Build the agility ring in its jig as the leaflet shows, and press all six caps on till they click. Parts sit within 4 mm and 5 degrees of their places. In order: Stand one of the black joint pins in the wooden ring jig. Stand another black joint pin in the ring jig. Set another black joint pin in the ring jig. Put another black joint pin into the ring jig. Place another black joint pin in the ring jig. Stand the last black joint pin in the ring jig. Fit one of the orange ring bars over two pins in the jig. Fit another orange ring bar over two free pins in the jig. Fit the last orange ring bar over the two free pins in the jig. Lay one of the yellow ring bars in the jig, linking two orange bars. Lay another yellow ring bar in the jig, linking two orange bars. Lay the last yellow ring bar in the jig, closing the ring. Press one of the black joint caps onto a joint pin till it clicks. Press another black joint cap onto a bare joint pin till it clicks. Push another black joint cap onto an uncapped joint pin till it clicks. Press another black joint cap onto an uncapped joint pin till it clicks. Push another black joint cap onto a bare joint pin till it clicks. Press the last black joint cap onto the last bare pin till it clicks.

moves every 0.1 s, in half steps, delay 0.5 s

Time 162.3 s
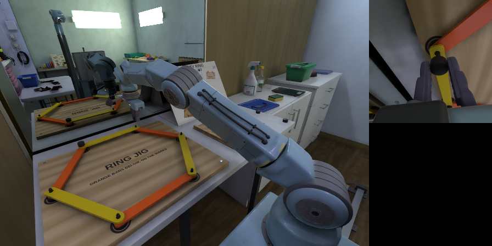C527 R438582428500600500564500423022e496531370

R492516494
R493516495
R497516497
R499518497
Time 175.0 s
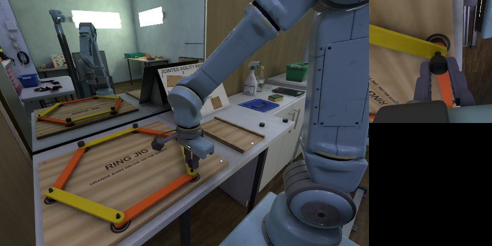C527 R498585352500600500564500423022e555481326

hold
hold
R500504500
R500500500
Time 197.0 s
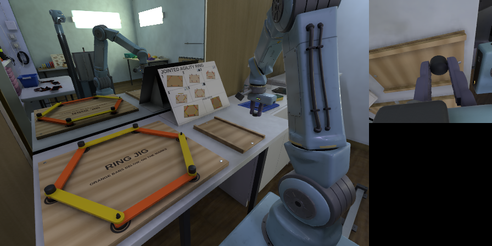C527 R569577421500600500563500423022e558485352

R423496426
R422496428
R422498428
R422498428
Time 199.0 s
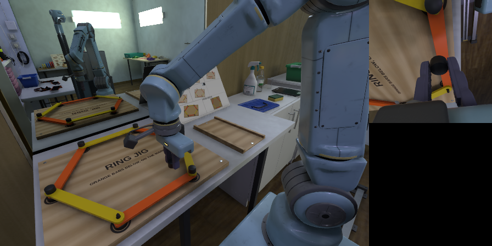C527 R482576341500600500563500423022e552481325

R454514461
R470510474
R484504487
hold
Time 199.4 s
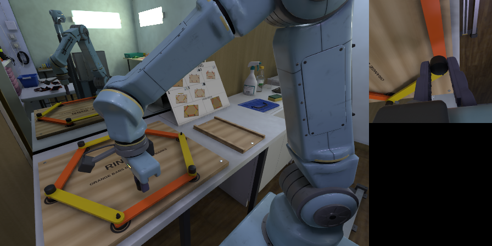C527 R465579325500600500564500423022e538485322

hold
hold
R496510498
R493518495
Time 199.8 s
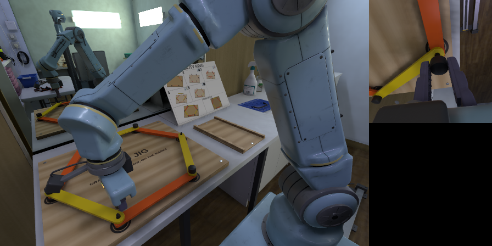C527 R456581317500600500564500423022e527489320

R493518495
R495514496
R498516499
R500518500
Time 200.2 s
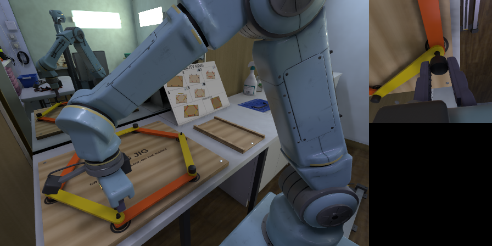C527 R456581317500600500564500423022e527489320

R500518500
R498518499
R500516500
R500514500
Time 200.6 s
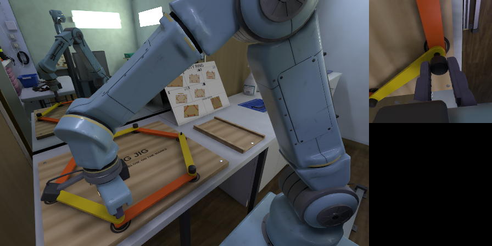C527 R455586316500600500564500423022e524490319

R500514500
hold
R500508500
R500502500
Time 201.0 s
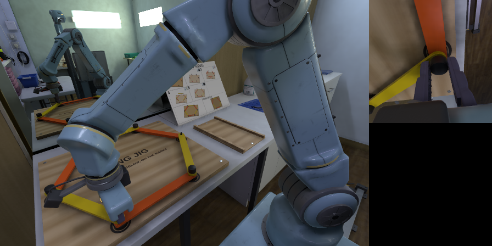C527 R455589316500600500564500423022e522491319

R500500500
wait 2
R500500500500502500511
hold
R500500500500500500500
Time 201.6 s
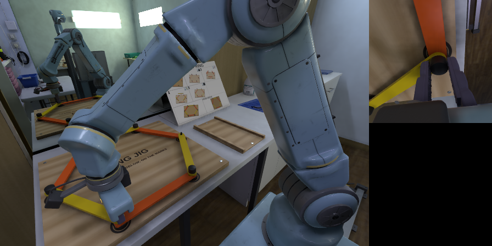C527 R455590316500600500564500423022e522491319

hold
R499496502
R497488503
R496476505
R498466504
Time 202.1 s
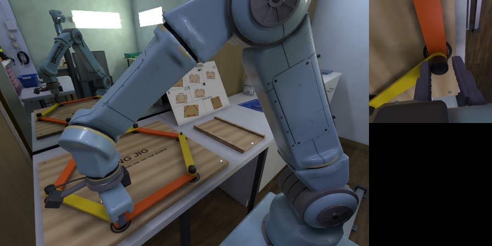C527 R455590316500600500563500423034e522491319

R506466516
R517474537498502504500
R528480562496502505500
R536480578492504508500
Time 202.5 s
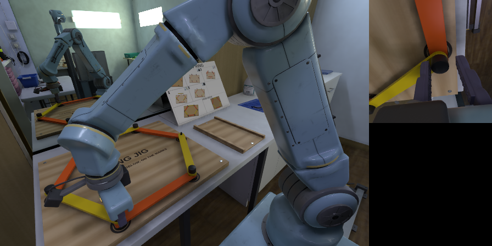C527 R454588316500600500564500423034e523491319

R540482586491504511500
R542486590490506513500
R542490590489506515500
R542494591489506515500
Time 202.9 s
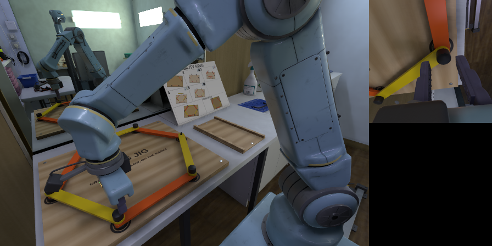C527 R457581322498600499563500422034e530488322

R542494591489508515500
R540496591489508515500
R540496591489506515500
R540498591489506515500
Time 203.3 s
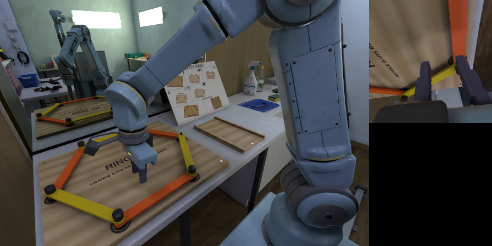C527 R464578338491599493561500420034e538485327

R540498591489506515500
R540498591491506516500
R540500591491506516500
R541500593490508518500
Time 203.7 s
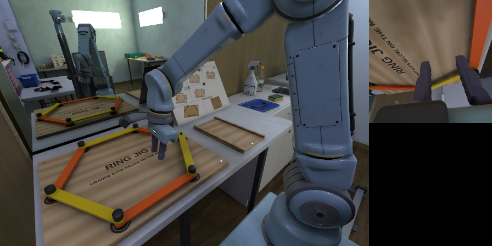C527 R474576361477596485556500417034e546483334

R541502593490508518500
R540504591491506516500
R541506593491506516500
R541508593490506518500
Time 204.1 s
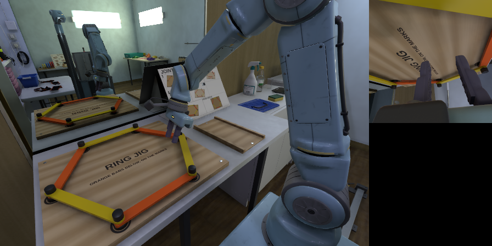C527 R482576378467592480552500415034e547484339

R540510591490506518500
R540516591494506515500e515534578
R538520585495506513500
R535522578495506513500
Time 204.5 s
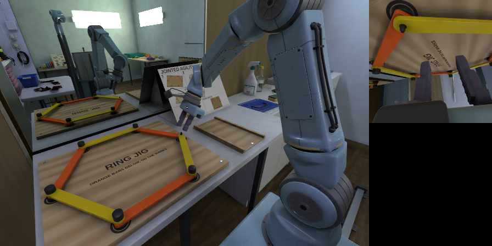C527 R493576401453585475547500412034e547488355

R524520560496504509500
R517514542498502506500
R511508524498502504500
hold
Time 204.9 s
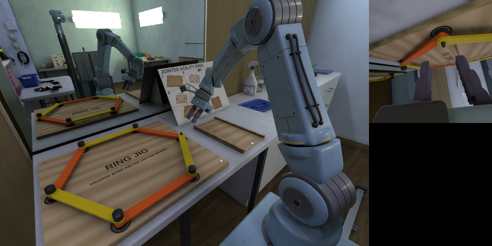C527 R500579419444578472544500410034e549493367

hold
hold
R500502500
hold
